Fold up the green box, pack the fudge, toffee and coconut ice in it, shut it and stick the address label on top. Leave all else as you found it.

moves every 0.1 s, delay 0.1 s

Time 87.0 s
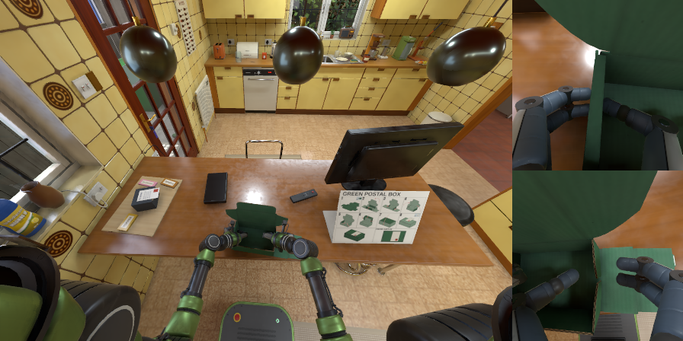C547 R523711337496585552599510490046t500468630i512531630m488531630e554657221 L470728350509575566599500486010t500512628i512485631m488486630e440658235

R537508489477501502500
R539515489477501502500
R539521489478500502500
R539526489479500502500
R540532489479500502500
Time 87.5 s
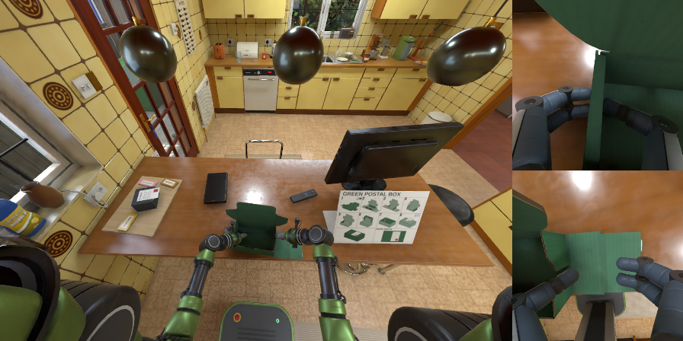C547 R539716332494597523599510486046t500468630i512531630m488531630e550659230 L470728350509575566599500486010t500512628i512485631m488486630e440658234

R539535489479500502500
R528527492485500502500
R516515495
hold
R501501499499500499500
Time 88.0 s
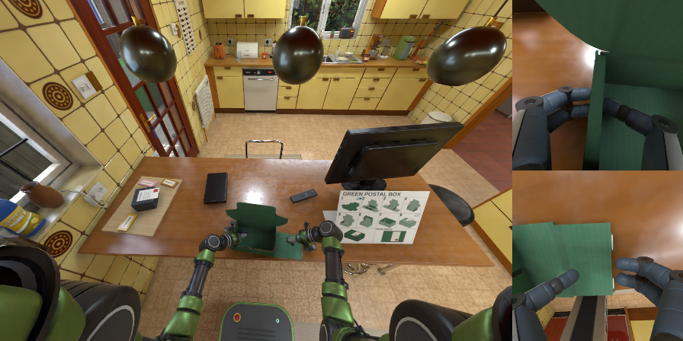C547 R551727328490600502598510484046t500468630i512531630m488531630e551659241 L470728350509575565599500486010t500512628i512485631m488486630e440658234

R499499500
hold
R499504500
R498512500500500498500
R497515500
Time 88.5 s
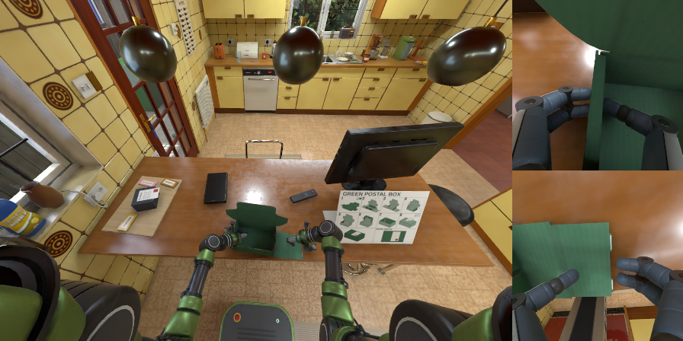C547 R551727328491600501598509484046t500468630i512531630m488531630e552659242 L470728350509575565599500486010t500512628i512485631m488486630e440658234

R496511500
R494505501
R491502501500500501500
R490500501500500502500
R492497500500500503500
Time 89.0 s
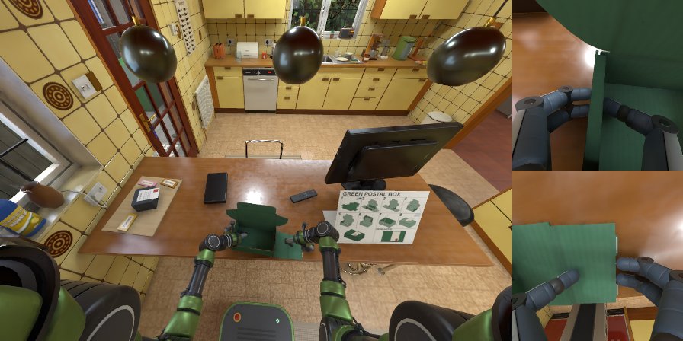C547 R549731329492600501598508484045t500469629i512531630m488531630e552659243 L470728350509575566599500486010t500512628i512485631m488485630e440658234

R494491500501500504500i500500501m500500501
R494484500501500505500i500498501
R492476500501500507500m500498500
R487469501501500509500m500496500
R481467502501500510500i500495499m500495499
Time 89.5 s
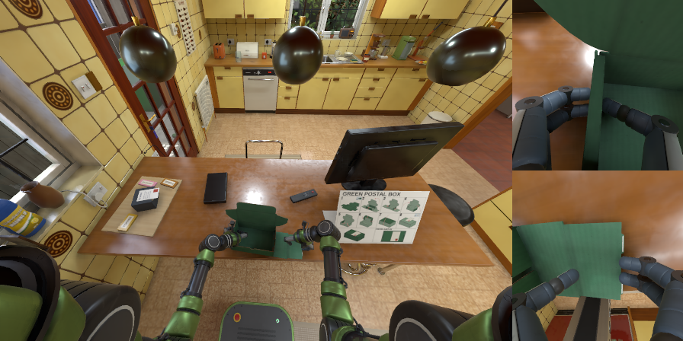C547 R547725329486599502598514484050t500468630i512535632m488535632e552659242 L469728350509575566599500486010t500512628i512485631m488485630e440658234

R474469503502500510500i500493498m500494498
R467474504501500510500m500492498
R461480504501500509500i500491498m500491498
Ri500491499m500491499 Li500502500
R494501499500500501500 Li500502499m500503499
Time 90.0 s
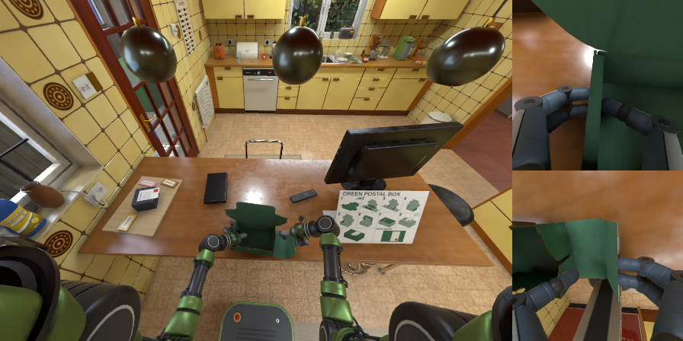C547 R536713331475597504595526484045t500468630i512530629m488530629e551659242 L469728350510575566599500485011t500512628i512484632m488484630e440658235

R518511496499500496500
R533519493499500493500i500500502m500500502 Li500502499m500503499
R535527493498500492500i500502502m500502502
R531533493498500492500i500504503m500504503 Lm500503499
R522531495498500493500i500504502m500504502
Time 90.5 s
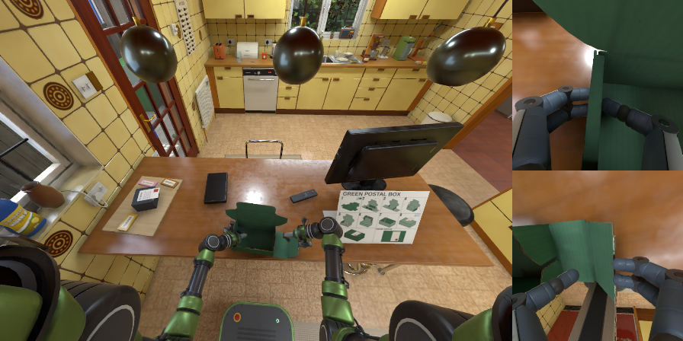C547 R544719330481598503597519484042t500468630i512527630m488527630e552659242 L469728350510575566599500485010t500512628i512484631m488485630e440658235

R513520497i500503501
Rm500502500 Lm500503499
hold
hold
hold
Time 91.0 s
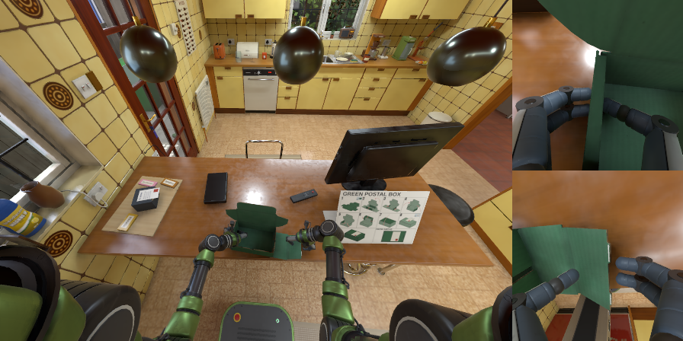C547 R549725328486599502598514484045t500468630i512531631m488531631e552659242 L470728350510575566599500485009t500512628i512485631m488486630e440658234

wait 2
R489504499501501501500t500501500i500499500m500499500
R480505498501501502500t500504500i500495500m500495500
R478499498501501505500t500505500
R482489500501501508500t500505500i500494500m500495500 Li500501500
R486484501t500505500i500494500m500495500
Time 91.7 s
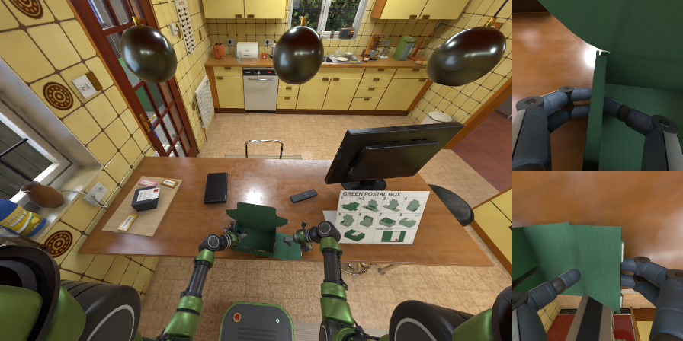C547 R545726328484599503597516483039t500471630i512528631m488528631e552659241 L470728350510575566599500485009t500512628i512485631m488486630e440658234

R488484502501500503500t500505500i500494500m500495500 Lm500502499
R491489501t500501499i500499499m500499499
Rt500503498i500498498m500498498
Rt500506496i500496497m500496497
hold
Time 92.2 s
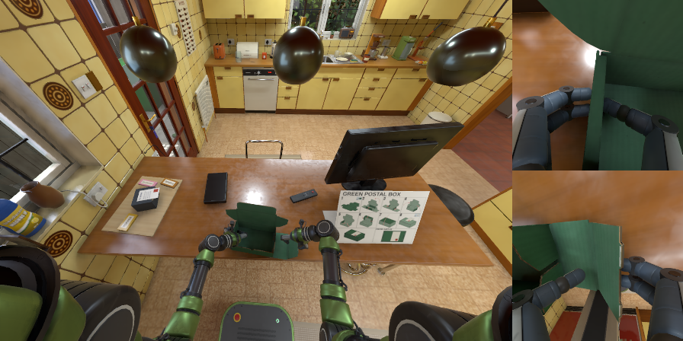C547 R540721329479598504596521483030t500476629i512523631m488523630e551659240 L470728350510575566599500485009t500512628i512485631m488486630e440658234

Rt500506497i500495498m500495498
hold
Rt500506498i500494498m500494499
Rt500505499i500494499
Ri500494499m500495499 Li500500499m500501499
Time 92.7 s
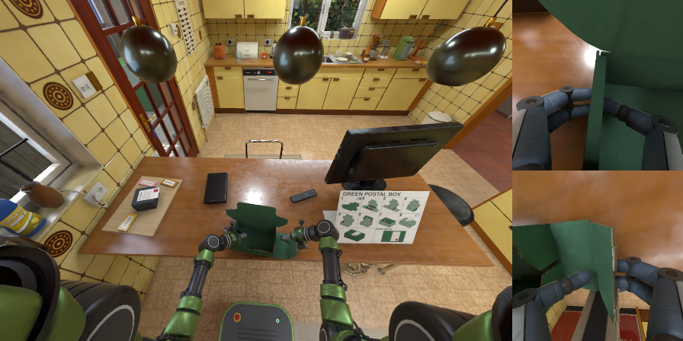C547 R540721329479598504596521483017t500484625i512518628m488518628e551659240 L470728350510575566599500485009t500512628i512485631m488486630e440658234

Rt500504500i500495500m500495500
Ri500495500
Rt500503500i500495500m500496500
Rt500503500i500495499m500496500
Rt500504500i500495499m500496500 Li500500501
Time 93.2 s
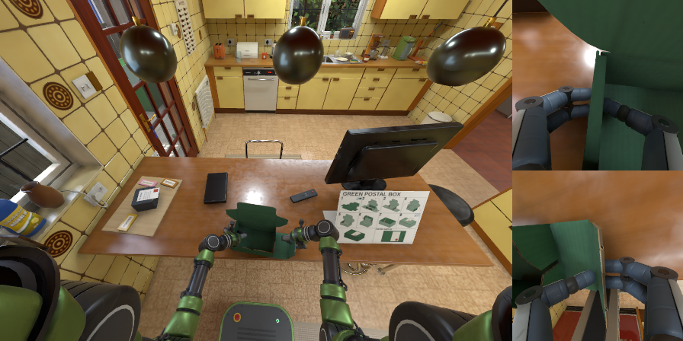C547 R540721329479598504596521483004t500490624i512511628m488512628e551659240 L470728350510575566599500485010t500512628i512485631m488485630e440658234

Rm500496500
Rt500504499i500496499m500496499 Lm500502499
Rt500504499i500495499m500495499
hold
Ri500494498
Rt500505498m500495498
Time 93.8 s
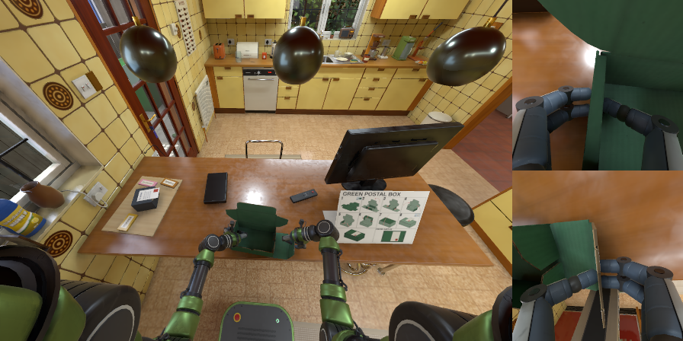C547 R540721329479598504596521483000t500493625i512509629m488509629e551659240 L470728350510575566599500485010t500512628i512485632m488485630e440658234

hold
Ri500494498m500495498
Rm500494497
Rt500505497i500493497
R498496500501500498500
R495490500503500496500
R492484501506500494500
R489480501508500493500
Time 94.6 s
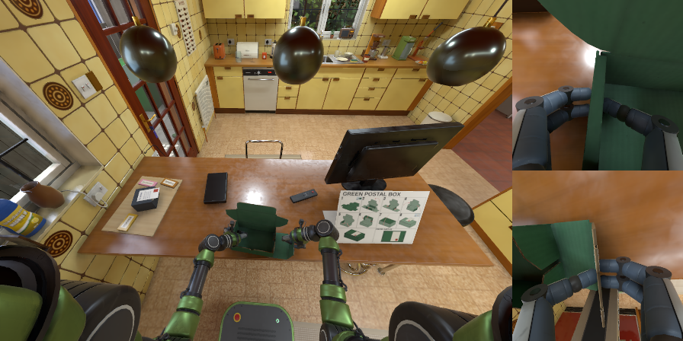C547 R540720329481598505597520483000t500493626i512508629m488508629e551659239 L470728350510575566599500485010t500512628i512485632m488485630e440658234

R485477502510501491500
R480476503511501489500
R474476504512502487500
R467477505512503485500 Lm500502500
R462480506510503484500
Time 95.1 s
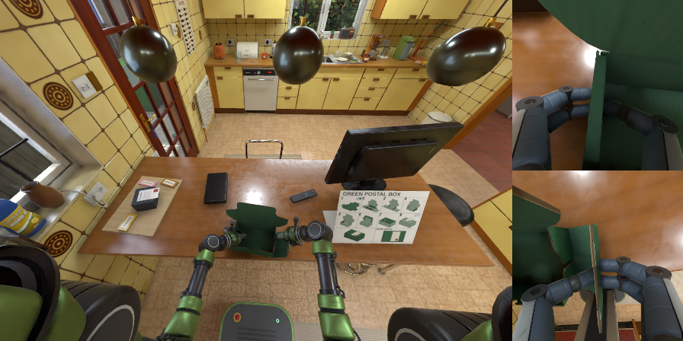C547 R534711330494598518598508484000t500493627i512508630m488509629e551659232 L470728350510575566599500485010t500512628i512485632m488485630e440658234

R457485507505504483500
R454491508502504484500
R454498508500505485500t500508495m500493499 Lm500502499
R462502506499504488500t500504498i500496498m500496500
R476503504t500501500i500501500m500499500
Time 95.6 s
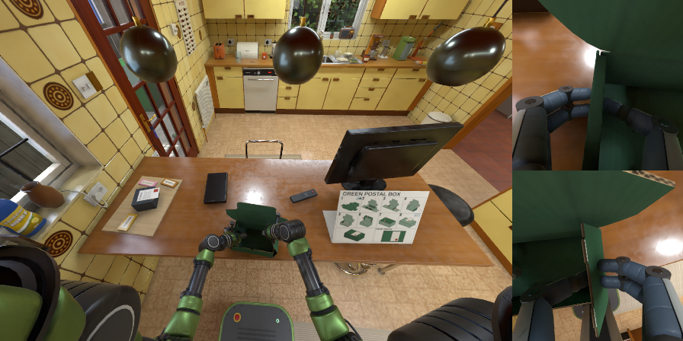C547 R518705333519595524597486479001t500491628i512508630m488510628e553659236 L470728350510575566599500485010t500512628i512485632m488485630e440658235

Rt500499499i500502500m500500499
Rt500499498i500503500m500500499
Rt500498498i500504500m500501499
Rt500494499i500508500m500504499
Rt500493500m500505500 Lm500502499
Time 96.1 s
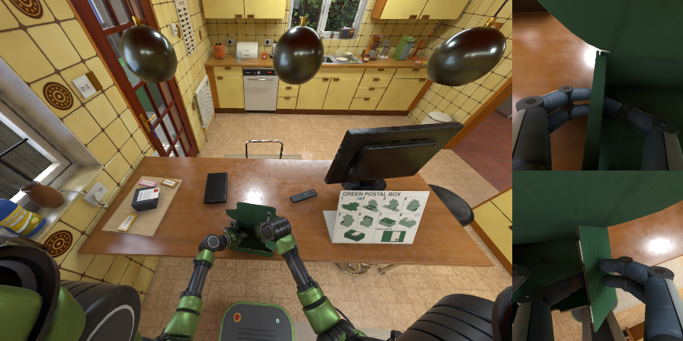C547 R513706334525594523595480478008t500488628i512511630m488515630e552659240 L470728350510575566599500485010t500512628i512485632m488486630e440658234

Rt500495501m500506501
hold
Rt500499501m500503501
R504498499501499503500t500495501i500505500m500507501
R512494499504497509500
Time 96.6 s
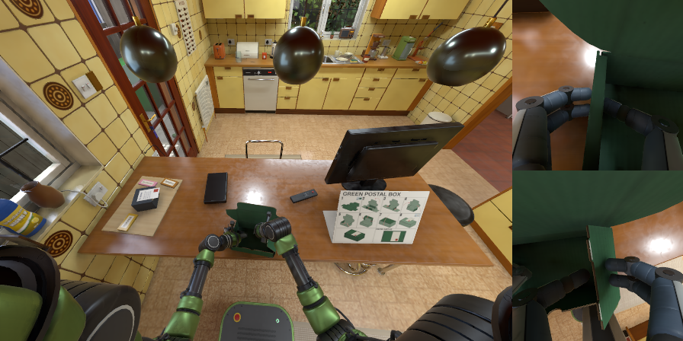C547 R513706334525594523595480477021t500481629i512518630m488521630e552659240 L470728350510575566599500485009t500512628i512485632m488486630e440658234

R520489498506495515500t500491500i500509500m500509500
R528484497509493519500i500508500m500503500
R533482498511493519500t500492500i500510500m500503500
R538483499513494517500i500505500
R545487501514495513500t500496500i500503500m500502500
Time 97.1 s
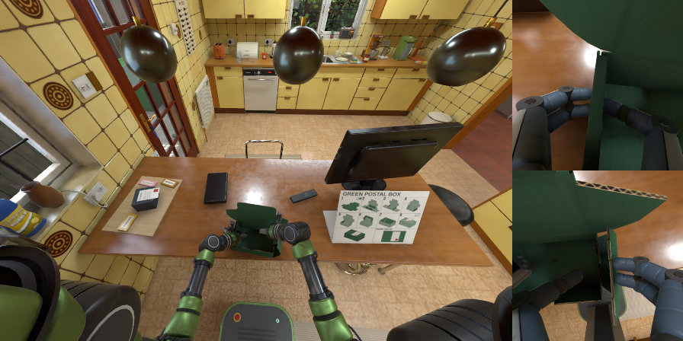C547 R520701334505595532599501483040t500472629i512528631m488529631e554659230 L470728350510575566599500485009t500512628i512485632m488486630e440658234

R552493501514496508500 Lm500501499
R546497501512497504500
R530500500
R514500501504499500500
hold
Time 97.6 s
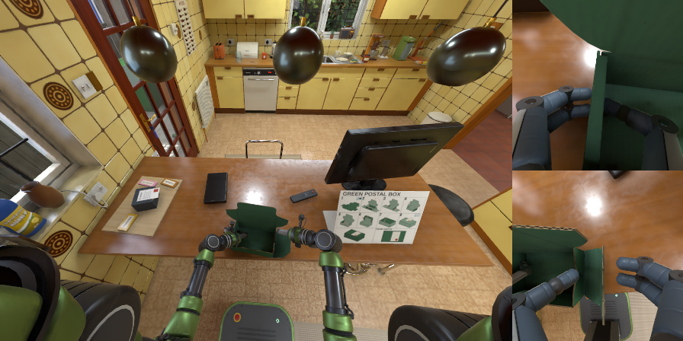C547 R538698334491588547598515491046t500468629i512531631m488531631e549657221 L470728350510575566599500485010t500512628i512485632m488485630e440658234

R501500500
hold
R504501500501501500500
R522507500504501499500
R540515499507501499500
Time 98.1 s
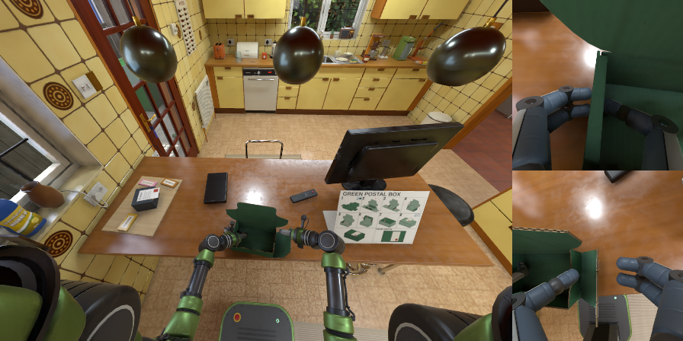C547 R540698334491587549598515491046t500468629i512531631m488531631e549657221 L470728350510575566599500485010t500512628i512485632m488485630e440658234

R539527500508500499500
R524534502507500499500
R497528506506497503500
R475517509504495507500
R460508510503493510500
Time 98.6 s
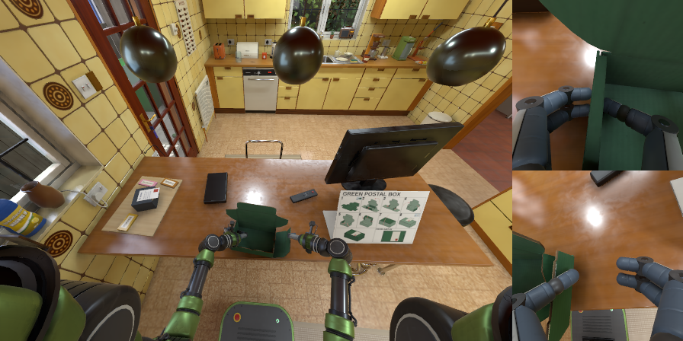C547 R549708336489581557598517494046t500468629i512531631m488531631e545657221 L470728350510575566599500485010t500512628i512485632m488485630e440658234

R454505511502492512500
R454504511503490514500
R455505511503489516500t500500501
R456507509502491513500
R458509508 Lm500502500
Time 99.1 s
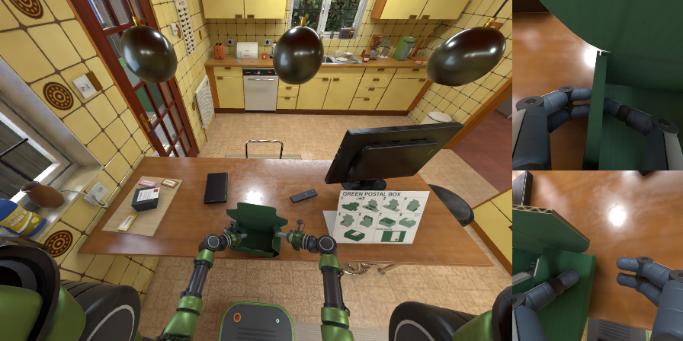C547 R530710340468575557593535507046t500468629i512531631m488531631e548658226 L470728350510575566599500485010t500512628i512485632m488485630e440658234

R462513506501498502500
R467516505502501498500t500499500
R475518503502505492500
R483519500501509486500i500499500m500499500
R491517494499512482500
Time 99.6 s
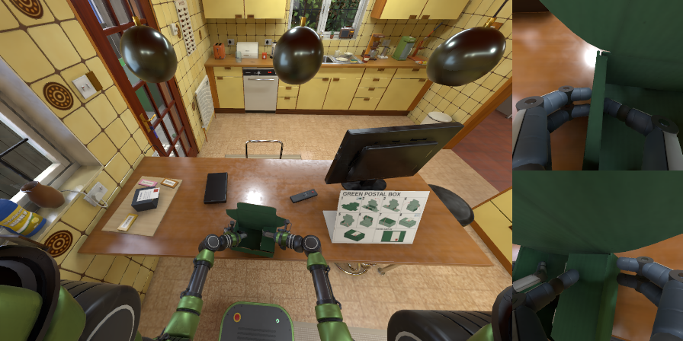C547 R517716343468574559594534508046t500468629i512531631m488531631e551658228 L470728350510575566599500485009t500512628i512485632m488486630e440658234

R496513491498514481500i500497500m500497500 Lm500501499
R500512492498513482500t500504499i500497499m500497499
R502514496498512484500
R503515500499510487500t500505498i500498499m500498499
R504515501499508490500t500504499i500498500m500498500
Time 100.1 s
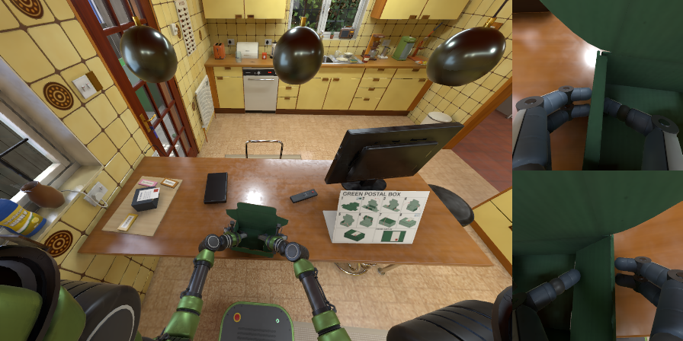C547 R517722340498581559599510490041t500470629i512529630m488529630e555658224 L470728350510575566599500485009t500512628i512485632m488486630e440658235

R504514501499506493500i500498500m500498500
R504512501499504494500i500498500m500498500
R504509500t500502500i500498500m500498500
R504506500i500498500m500498500
R504503499t500502500i500498500
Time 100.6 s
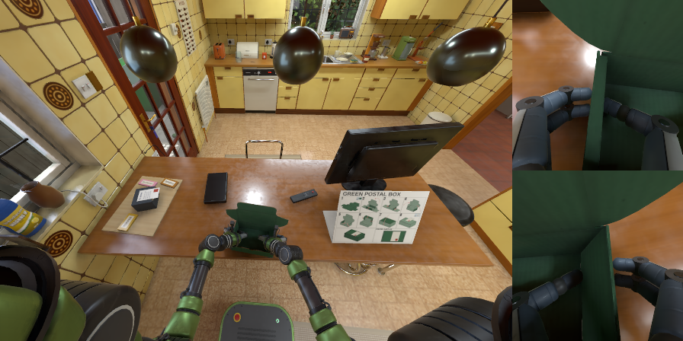C547 R518727340510581558599500483035t500474628i512526630m488526630e556658226 L470728350510575566599500485009t500512628i512485632m488486630e440658234

R504500499t500502500i500498500m500498500
R505499499t500503500i500498500m500498500
R506498499t500504499i500497499m500498499
Rt500506498m500497499
Rt500507498i500497499
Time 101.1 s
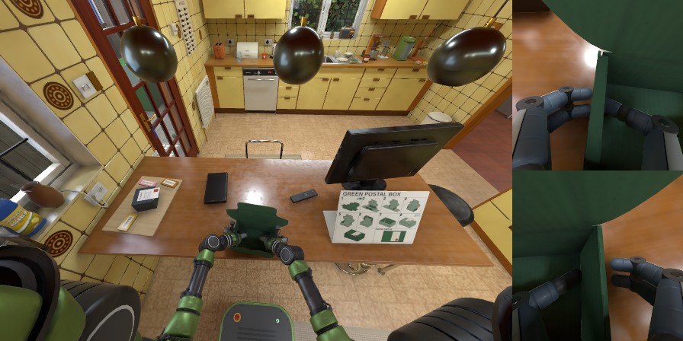C547 R520727340510581558598500483033t500473628i512523629m488523629e556658226 L470728350510575566599500485009t500512628i512485632m488486630e441658234

Rm500497500 Lm500500501
Rt500508498i500497500m500497500 Lm500500501
Rt500508497
Rt500509497i500497499m500497499 Lm500501500
Rt500510496i500496499m500497499
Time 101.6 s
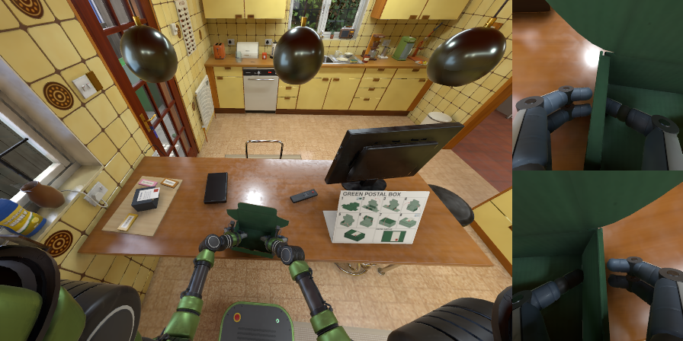C547 R520727340510581558598500483027t500476628i512520629m488520629e556658225 L470728350510575566599500486010t500512628i512485632m488486631e441658234

Rt500510496m500496499
Rt500510496i500496499m500496499
Rt500510496i500496499m500496499
Rt500511496i500496499
Rt500511495i500496499m500496499 Lt500500499
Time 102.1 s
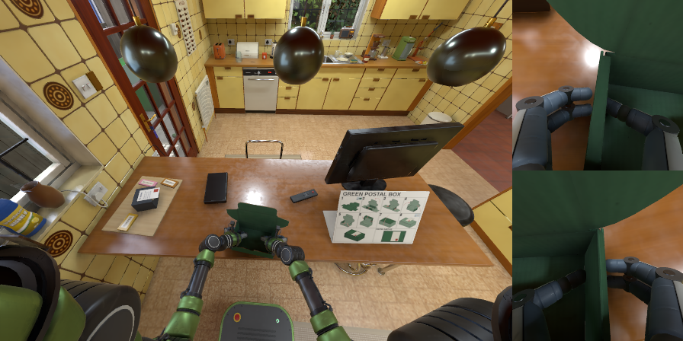C547 R520727340510581558598500483019t500479628i512516628m488516628e556658225 L470728350510575566599500485010t500512628i512485632m488487630e441658234

R501498501t500511495i500495499m500496499
Rt500512495i500494499m500495499
Rt500512494i500494498
Rt500512494i500493498m500494498 Lt500499500
Rt500513493i500492497m500493497
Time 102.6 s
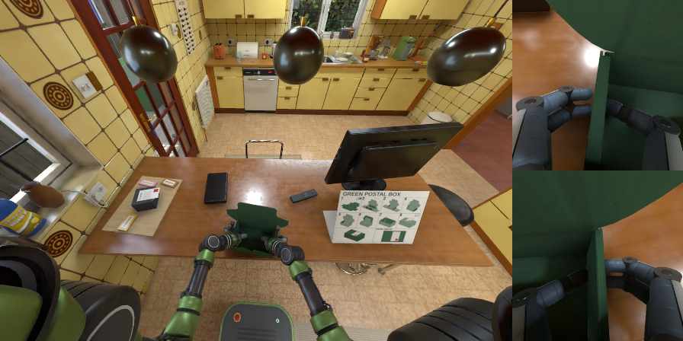C547 R520727340510581558598500483016t500482628i512515628m488515628e556658225 L470728350510575566599500485010t500513627i512485632m488487630e440658234

Rt500513493
Rt500514493i500492497m500492498 Lt500499500
Rt500514492i500491496m500492497
Rt500514492m500491497
Rt500515491i500490496m500490496
